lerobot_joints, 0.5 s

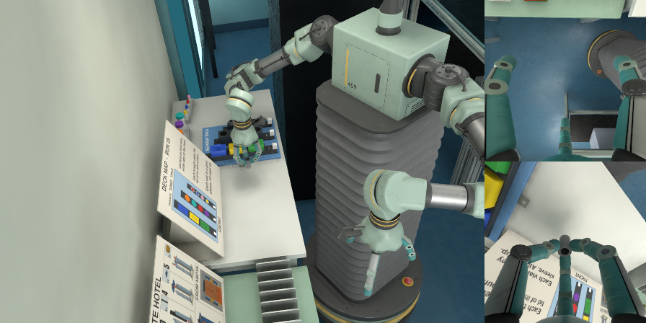R joints 43 45 -49 123 119 -140 47, 400 -233 132, 1 1 -100, 36 93 1, 15, tips 0 -16 146, 14 8 146, -13 8 146. L joints 83 65 -75 105 -133 124 -93, 455 383 270, 0 0 -100, 0 -100 0, 142, tips 0 82 147, 71 -41 147, -71 -41 147. Torso joints 511. Base. Camera 962 723 1136, -36 -64 -67, -81 57 -11
{"right_j1.pos": 43.4, "right_j2.pos": 44.7, "right_j3.pos": -48.8, "right_j4.pos": 122.9, "right_j5.pos": 118.7, "right_j6.pos": -140.1, "right_j7.pos": 46.9, "right_grip.pos": 11, "right_thumb_x.pos": 0.0, "right_thumb_y.pos": -16.5, "right_thumb_z.pos": 146.2, "right_index_x.pos": 13.7, "right_index_y.pos": 7.6, "right_index_z.pos": 146.1, "right_middle_x.pos": -12.9, "right_middle_y.pos": 7.6, "right_middle_z.pos": 146.4, "left_j1.pos": 83.5, "left_j2.pos": 64.9, "left_j3.pos": -74.8, "left_j4.pos": 105.2, "left_j5.pos": -133.3, "left_j6.pos": 123.7, "left_j7.pos": -93.1, "left_grip.pos": 100, "left_thumb_x.pos": 0.0, "left_thumb_y.pos": 82.0, "left_thumb_z.pos": 146.6, "left_index_x.pos": 71.1, "left_index_y.pos": -41.0, "left_index_z.pos": 146.5, "left_middle_x.pos": -71.1, "left_middle_y.pos": -41.1, "left_middle_z.pos": 146.5, "t1.pos": 510.5, "forward.pos": 0.0, "left.pos": 0.0, "turn_left.pos": 0.0}

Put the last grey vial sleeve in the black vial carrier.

{"right_j1.pos": 18.3, "right_j2.pos": 62.0, "right_j3.pos": -23.4, "right_j4.pos": 130.1, "right_j5.pos": 115.3, "right_j6.pos": -131.0, "right_j7.pos": 19.2, "right_grip.pos": 0, "right_thumb_x.pos": 0.0, "right_thumb_y.pos": -10.3, "right_thumb_z.pos": 143.4, "right_index_x.pos": 5.8, "right_index_y.pos": 3.4, "right_index_z.pos": 142.5, "right_middle_x.pos": -5.8, "right_middle_y.pos": 2.8, "right_middle_z.pos": 142.5, "left_j1.pos": 83.6, "left_j2.pos": 64.8, "left_j3.pos": -74.9, "left_j4.pos": 105.1, "left_j5.pos": -133.4, "left_j6.pos": 123.8, "left_j7.pos": -93.2, "left_grip.pos": 100, "left_thumb_x.pos": 0.0, "left_thumb_y.pos": 82.0, "left_thumb_z.pos": 146.6, "left_index_x.pos": 71.1, "left_index_y.pos": -41.0, "left_index_z.pos": 146.5, "left_middle_x.pos": -71.1, "left_middle_y.pos": -41.1, "left_middle_z.pos": 146.5, "t1.pos": 509.9, "forward.pos": 0.0, "left.pos": 0.0, "turn_left.pos": 0.0}
